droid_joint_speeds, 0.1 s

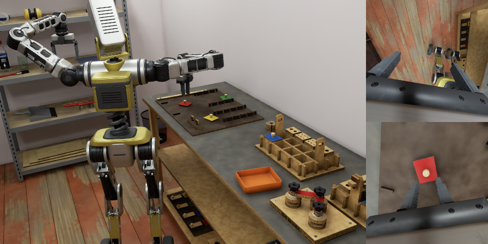R joints 91 68 -100 107 -92 82 -17, 411 -326 940, -1 0 -100, 83 -56 -1, 36. L joints -1 127 27 109 134 -98 32, 319 316 1220, 0 0 -100, 0 -100 0, 110. Torso joints 437. Base. Camera -1749 -358 1713, 91 2 -41, 0 -100 -6

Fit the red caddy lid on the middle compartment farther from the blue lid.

[-0.14, -0.07, -0.04, -0.06, -0.09, -0.15, 0.03, 0.67, -0.01, 0.00, -0.01, -0.01, -0.01, 0.00, -0.01, 0.00, 0.000, 0.000, 0.000, 0.00]
